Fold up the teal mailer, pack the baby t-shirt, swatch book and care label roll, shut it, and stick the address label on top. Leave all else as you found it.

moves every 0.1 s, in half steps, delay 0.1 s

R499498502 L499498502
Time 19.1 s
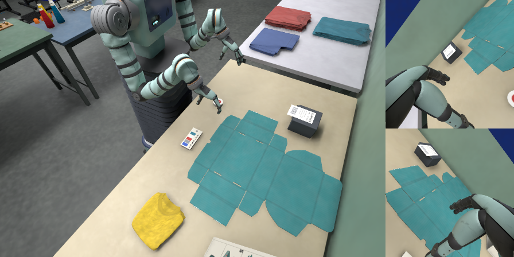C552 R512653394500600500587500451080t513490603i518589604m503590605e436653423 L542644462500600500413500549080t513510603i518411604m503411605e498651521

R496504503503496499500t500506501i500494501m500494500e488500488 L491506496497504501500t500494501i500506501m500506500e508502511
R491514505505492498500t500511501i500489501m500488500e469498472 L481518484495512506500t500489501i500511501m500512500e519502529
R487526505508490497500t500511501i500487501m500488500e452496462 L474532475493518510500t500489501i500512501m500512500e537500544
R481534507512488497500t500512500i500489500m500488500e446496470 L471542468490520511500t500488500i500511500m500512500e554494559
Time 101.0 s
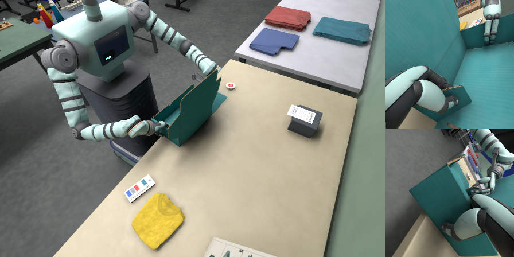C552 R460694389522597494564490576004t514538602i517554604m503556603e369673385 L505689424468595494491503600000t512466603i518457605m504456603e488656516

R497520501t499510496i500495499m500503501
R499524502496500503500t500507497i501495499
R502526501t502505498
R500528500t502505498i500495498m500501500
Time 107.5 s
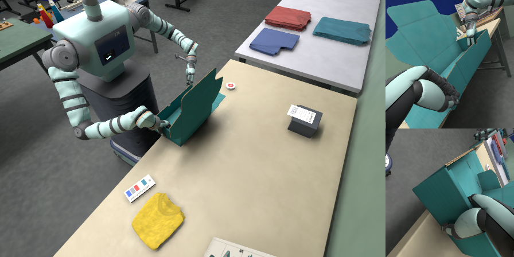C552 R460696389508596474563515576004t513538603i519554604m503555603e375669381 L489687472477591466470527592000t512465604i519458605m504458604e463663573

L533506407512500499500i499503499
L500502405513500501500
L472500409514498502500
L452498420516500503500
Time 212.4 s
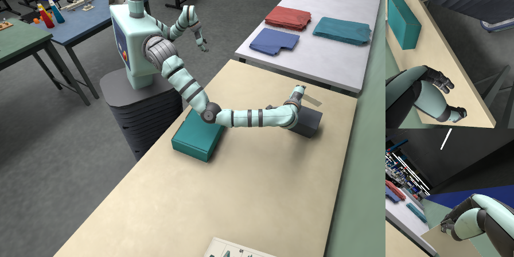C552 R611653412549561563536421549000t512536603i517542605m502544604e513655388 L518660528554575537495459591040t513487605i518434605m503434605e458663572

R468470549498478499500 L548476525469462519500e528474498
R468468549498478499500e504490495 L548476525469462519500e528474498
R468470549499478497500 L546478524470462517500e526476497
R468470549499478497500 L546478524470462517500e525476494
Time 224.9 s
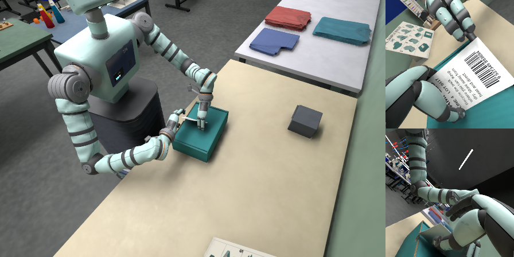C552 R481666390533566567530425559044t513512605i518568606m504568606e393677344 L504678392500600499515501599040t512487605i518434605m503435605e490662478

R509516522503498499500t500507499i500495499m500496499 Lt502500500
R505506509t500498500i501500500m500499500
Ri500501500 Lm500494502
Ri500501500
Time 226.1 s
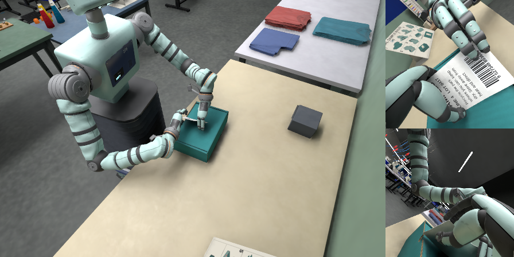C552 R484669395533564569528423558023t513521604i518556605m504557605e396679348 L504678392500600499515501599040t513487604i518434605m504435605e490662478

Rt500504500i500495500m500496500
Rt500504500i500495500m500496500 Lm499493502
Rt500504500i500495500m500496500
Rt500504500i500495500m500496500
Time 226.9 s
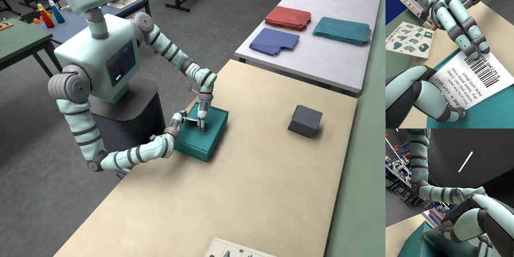C552 R484669395533564569528423558003t513530604i518545606m504546605e396679348 L504678392500600499515501599040t513487604i518435605m503435605e490662478

Rt500504500m500496500
Rt500505500 Lt501500501
Rt500506498i499494498m500498499
Rt502518493i498486494m500494497 Lm500493503
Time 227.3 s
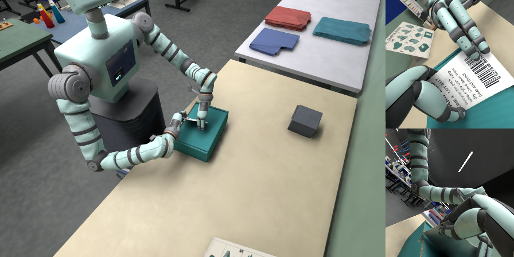C552 R484669395533564569528423558000t513532605i518543606m504543606e396679348 L504678392500600499515501599040t513487604i518435605m503435605e490662478

Rt504528485i497479489m500490494
Rt504531482i497478488m501489493
Rt504532482i495478488m502487493
Rt505532482i496478487 Lt501501500
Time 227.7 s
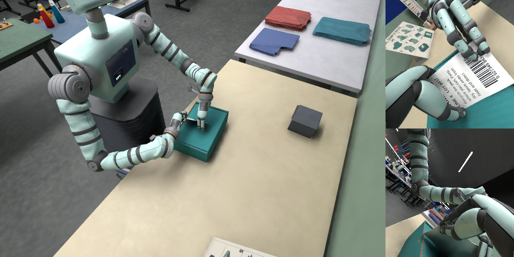C552 R484669395533564569528423558000t512534604i518541605m501542605e396679348 L504678392500600499515501599039t513487605i518435605m504435605e490662478

hold
hold
R500494500 L500498500t501501499m499492502
R500490500 L502488501
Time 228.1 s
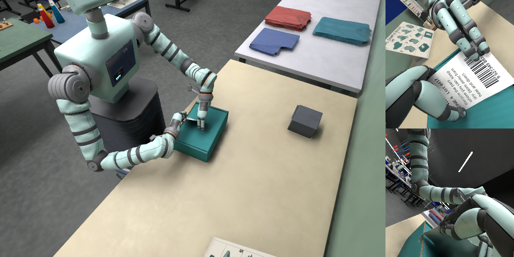C552 R484669395533564569528423558000t512534604i518540605m503541605e396679348 L504678392500600499515501599040t513487605i518435605m504435606e490662478

R510490502500502500500 L512486499t499500500
R520492505500506500500 L523488498t499500500m500502499
R525494507498508499500 L536494495m501506498
R530496507498506499500 L546496491m501506498
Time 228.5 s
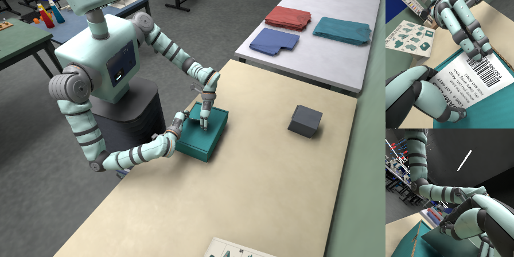C552 R486668395534564569529423557000t512534604i518540605m503541605e398679348 L507676391500600500515500599043t513487605i518435605m503428607e491660477

R528498506500506500500 L552496487
R524498505500506500500 L553494485e508476468
R512498503500504500500 L547488485m500501500
L535480486
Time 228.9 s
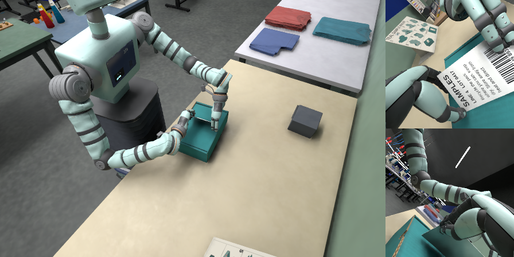C552 R493668396537564567531423556000t512534604i518540605m503541605e402679350 L520675388499600500515500599040t513487604i518435605m504434605e494654472

L520464490
L508452493
L502466496
hold
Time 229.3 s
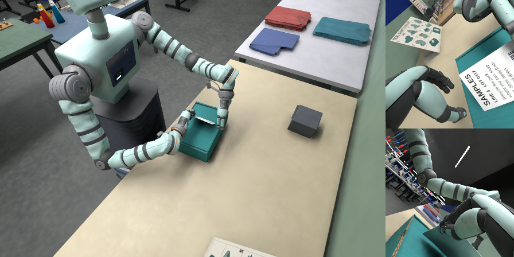C552 R493668396538564567532423556000t512534604i518540605m503541605e402679350 L525668385500600500515500599040t513487604i518435605m504434605e497648468

hold
L498498504
hold
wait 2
R497496501
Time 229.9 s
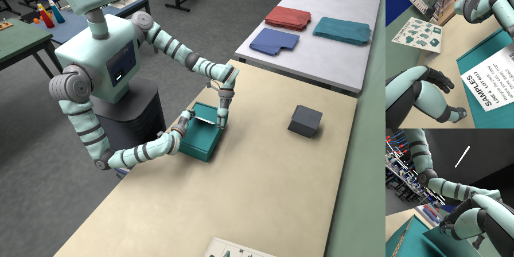C552 R493668396538564567532423556000t512534604i518540605m503541605e402679350 L525668385500600500515500599040t513487604i518435605m504434605e497647468

hold
hold
hold
R497504501501500498500 L489486504
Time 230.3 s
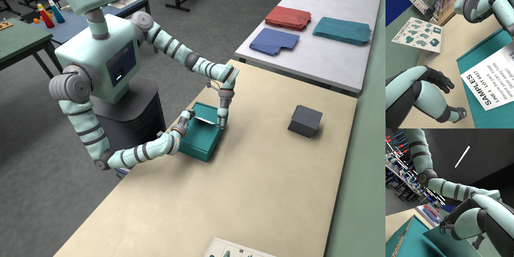C552 R493668396538564567532423556000t512534604i518540605m503541605e402679350 L525668385500600500515500599040t513487604i518435605m504434605e497647468

R495510496504500497500 L480478506
R494512493509500495500 L471482511
R493512492514500493500 L465490514
R494514490514500493500 L463502513
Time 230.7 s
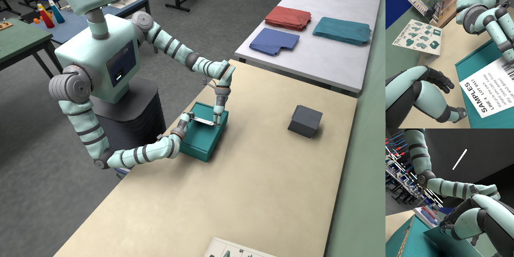C552 R492670395539560570529420552000t512534604i518540605m503541605e401680352 L520665386500600500515500599040t513487604i518435605m504434605e497648469

R494514490512500493500 L465516512
R496512494510500494500 L475530510
R498510495507500494500 L485538508
L491542505
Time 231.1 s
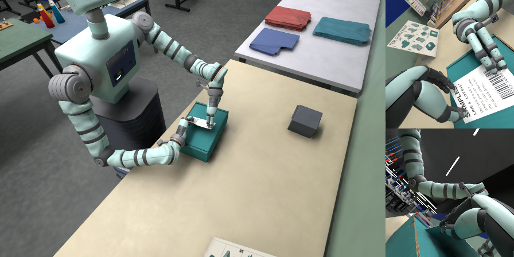C552 R491673392542551575525414544000t512534604i518540605m503541605e398682356 L514670389500600500515500599040t513487604i518435605m504434605e495653473

R500500500 L494538504
L496528503
L499520502
hold
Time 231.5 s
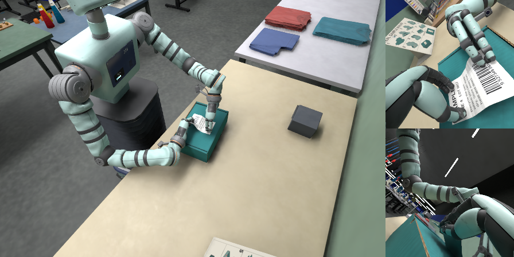C552 R492674392543550575524413544000t512534604i518540605m503541605e399683357 L513677389500600500515500599040t513487604i518435605m504435605e492658475

Li500499500
L501508503t500499500
hold
Rt504526488i497484492m501491495
Rt501509497i499494498m501497498 Lm500499501
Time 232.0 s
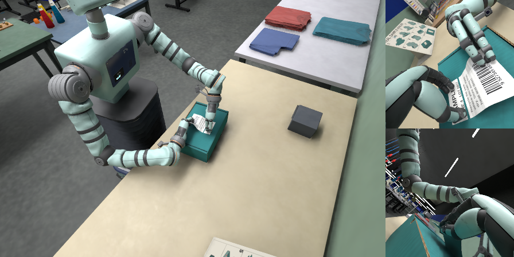C552 R492674392543550575525413544000t512534604i518540605m503541605e399682357 L513678389500600499515501599040t513488604i518435605m504435605e492658475

Rt500499500i500501500m500501500
Rt500499500 Li500498501
Rt500498500i500502500m499502500 Lm499498502
Rt500498500i500502500m499503500
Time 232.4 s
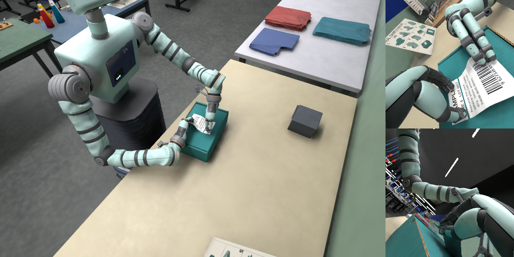C552 R491674392543550575524413544000t512532605i518542605m504542605e399682357 L513678389500600499515501599040t513487604i518435605m504435605e492658475

Rt500495500i500507500m499507500 Lt499499500
Rt500490499i500511500m500510500
Rt501490499 Li500498500
Rt500491499
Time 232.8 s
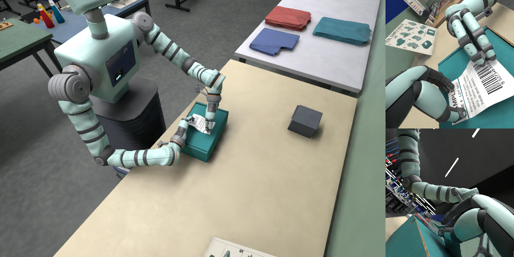C552 R491674392543550575524413544008t512527605i518548605m503549605e399682357 L513678389500600499515501599039t513487604i518435606m503435605e492658475

L499506502e494506495
R504498502 L496494503
R506498505t500498500 L489484506
R504496506t500500501 L467488513i500501499m501499500
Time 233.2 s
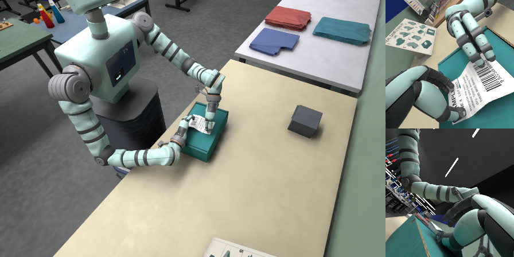C552 R492674392543550575525413544021t513519604i518553605m503553605e399683357 L513677389500600500515500599040t513486604i518433606m503434606e492659474

R499494506t500502501 L451500519t500501500i500501500m501501499
Rt500503501 L465512514
Rt499504500 L483520508t504501500
R490498506t498506499 L494520504t507501501
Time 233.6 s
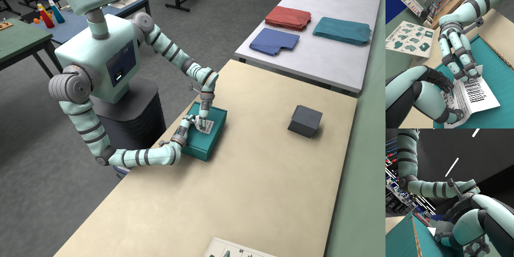C552 R492674393543550575524414544024t515517605i518553605m503553605e399683357 L506677392501600500515500599040t507486604i518434605m504434606e490661478

R477498511t497508499 Lt510501502
R461494513t497513498i499495499m500497499 Lt512501502
R449490505499500502500t496508498i499497499m500498499 Lt512500501i501501500
R439484480490500506500t501496501i500506502m500507502 Lt510499500
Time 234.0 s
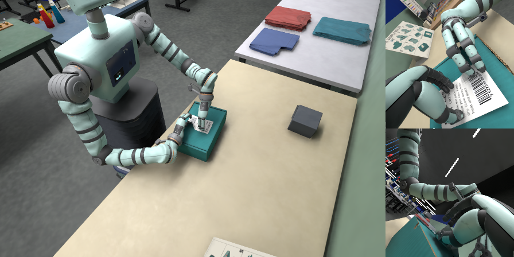C552 R487674395543550575525414544017t511523604i518553605m503553605e394684358 L505678392500600500515500599041t510488604i518434605m504434605e490662478

R435474450482498509500t504479502i500525503m500523503 L501512503
R447464424473498514500t504471500i500536500m500534501
R466460418473500516500t506471497i500528497m500526499 Lt498501501i499500500m499499501
R486474449482500509500t503482497i500515496m500517497 Lt496501501
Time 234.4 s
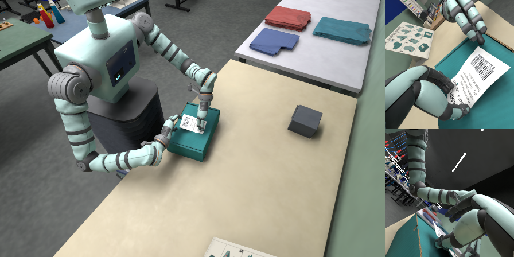C552 R475670385539563568531422555054t510507606i518574608m503572608e384678346 L504678392500600499515501599039t521486604i518435605m504435605e490662478

R498490486t501492498 Lt495501500
R502496501499500502500 Lt494500500
Lt493500500m500498501
Lt492500500m500497502
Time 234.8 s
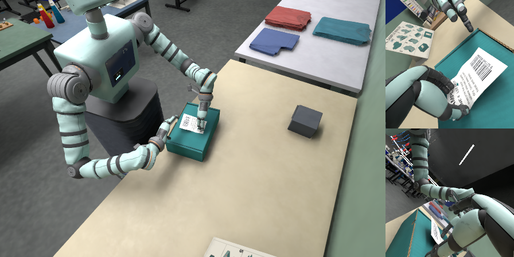C552 R473667378536570562534428561080t513490603i518585606m503589605e382673338 L504678392500600499515501599039t519487605i518435605m503435605e490662478

Lt492500500
Lt492500500i499499501
R502498501
R504500500 Lt495500499i499498500
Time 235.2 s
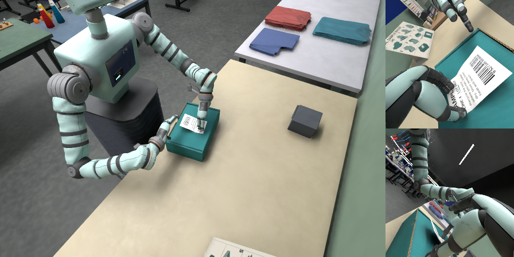C552 R473667378536570562534428561080t513490603i518585606m503589605e383673338 L504678392500600499515501599039t513487605i518435605m503435605e490662478

Lm500496502
Lt499500500
hold
Lt501500500
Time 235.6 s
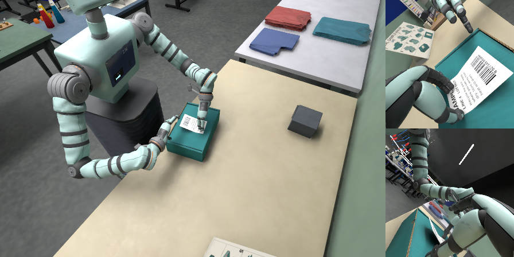C552 R473667378536570562534428561080t512490603i518585605m503589605e383673338 L504678392500600499515501599039t509487604i517435605m504435605e490662478

Lt502500500i500499500
Lt503500500m499495502
Lt503500500i501499500
Lt504500500
hold
